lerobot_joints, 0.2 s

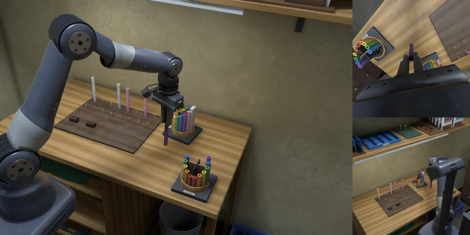R joints 32 38 72 0 70 -10, 493 -266 176, 0 0 -100, 37 93 0, 14. Torso joints 484. Base. Camera -399 -630 831, 78 29 -55, 38 -93 5
{"j1.pos": 31.7, "j2.pos": 38.3, "j3.pos": 71.8, "j4.pos": 0.3, "j5.pos": 69.9, "j6.pos": -10.4, "grip.pos": 13, "t1.pos": 484.0, "forward.pos": 0.0, "left.pos": 0.0, "turn_left.pos": 0.0}

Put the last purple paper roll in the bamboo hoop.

{"j1.pos": 37.9, "j2.pos": 39.1, "j3.pos": 70.0, "j4.pos": 0.3, "j5.pos": 70.9, "j6.pos": -13.1, "grip.pos": 10, "t1.pos": 484.0, "forward.pos": 0.0, "left.pos": 0.2, "turn_left.pos": 0.0}
